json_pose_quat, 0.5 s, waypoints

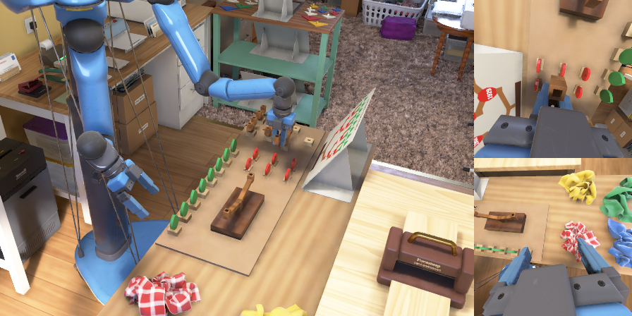R 390 -426 268, 61 16 -78, 26 -97 0, 94. L 581 165 166, 0 0 -100, -100 0 0, 19. Base. Camera 1018 -1328 1204, -30 75 -59, 92 39 3
{"right": {"position": [0.390, -0.426, 0.268], "rotation": [0.042, -0.935, -0.123, -0.330], "gripper": 0.094}, "left": {"position": [0.581, 0.165, 0.166], "rotation": [0.001, 0.707, -0.707, -0.001], "gripper": 0.019}, "base": [0.000, 0.000, 0.000]}

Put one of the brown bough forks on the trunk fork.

{"right": {"position": [0.389, -0.428, 0.268], "rotation": [0.043, -0.935, -0.123, -0.330]}, "left": {"position": [0.580, 0.163, 0.166], "rotation": [-0.001, 0.707, -0.707, -0.001], "gripper": 0.000}, "base": [-0.034, -0.083, 0.002]}
